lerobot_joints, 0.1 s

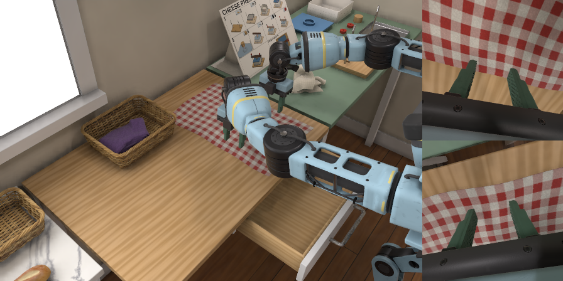R joints 113 11 -101 45 -83 79 -56, 662 -144 840, -1 1 -100, -100 1 1, 50. L joints 107 6 -84 44 79 -86 -51, 656 96 842, 1 0 -100, -100 -2 -1, 49. Torso joints 403. Base. Camera 121 850 1687, 47 -56 -68, -77 -64 0
{"right_j1.pos": 113.0, "right_j2.pos": 11.1, "right_j3.pos": -101.3, "right_j4.pos": 44.6, "right_j5.pos": -83.5, "right_j6.pos": 79.0, "right_j7.pos": -56.3, "right_grip.pos": 46, "left_j1.pos": 106.5, "left_j2.pos": 6.4, "left_j3.pos": -83.5, "left_j4.pos": 44.1, "left_j5.pos": 78.7, "left_j6.pos": -85.8, "left_j7.pos": -51.4, "left_grip.pos": 44, "t1.pos": 402.6, "forward.pos": 0.0, "left.pos": 0.0, "turn_left.pos": 0.0}

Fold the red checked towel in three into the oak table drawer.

{"right_j1.pos": 110.7, "right_j2.pos": 10.3, "right_j3.pos": -101.6, "right_j4.pos": 42.6, "right_j5.pos": -84.2, "right_j6.pos": 77.0, "right_j7.pos": -57.3, "right_grip.pos": 46, "left_j1.pos": 104.2, "left_j2.pos": 6.4, "left_j3.pos": -83.7, "left_j4.pos": 44.3, "left_j5.pos": 77.5, "left_j6.pos": -83.8, "left_j7.pos": -51.1, "left_grip.pos": 44, "t1.pos": 402.7, "forward.pos": -0.1, "left.pos": -0.2, "turn_left.pos": 0.0}
